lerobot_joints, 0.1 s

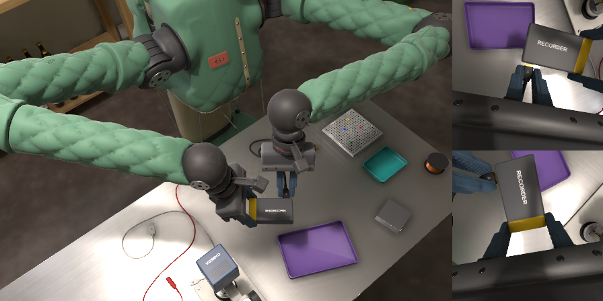R joints -20 124 28 124 -59 53 -7, 640 -300 135, 25 30 -92, 78 -63 1, 55. L joints 100 14 -79 107 -95 87 -124, 655 -209 139, 29 -24 -93, -62 -78 1, 15. Torso joints 448. Camera 936 -505 931, -48 27 -83, 59 80 -9
{"right_j1.pos": -19.8, "right_j2.pos": 124.0, "right_j3.pos": 28.1, "right_j4.pos": 124.4, "right_j5.pos": -59.0, "right_j6.pos": 52.7, "right_j7.pos": -7.3, "right_grip.pos": 50, "left_j1.pos": 99.7, "left_j2.pos": 13.9, "left_j3.pos": -78.9, "left_j4.pos": 107.2, "left_j5.pos": -95.4, "left_j6.pos": 86.9, "left_j7.pos": -124.2, "left_grip.pos": 13, "t1.pos": 448.4}

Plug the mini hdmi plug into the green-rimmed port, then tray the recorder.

{"right_j1.pos": -20.3, "right_j2.pos": 123.5, "right_j3.pos": 28.8, "right_j4.pos": 124.3, "right_j5.pos": -57.9, "right_j6.pos": 53.1, "right_j7.pos": -9.1, "right_grip.pos": 41, "left_j1.pos": 99.5, "left_j2.pos": 13.5, "left_j3.pos": -79.0, "left_j4.pos": 106.1, "left_j5.pos": -95.1, "left_j6.pos": 86.8, "left_j7.pos": -125.6, "left_grip.pos": 0, "t1.pos": 448.4}
